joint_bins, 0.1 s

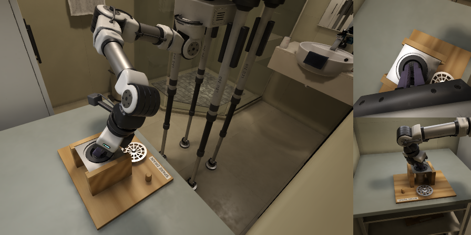R joints 14 108 -100 91 -96 100 130, 777 194 920, 30 -42 -86, -82 -57 0, 10. Torso joints 578. Camera 927 562 1358, -61 -48 -63, -70 71 13

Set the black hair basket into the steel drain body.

128 128 128 128 128 128 128 15 128
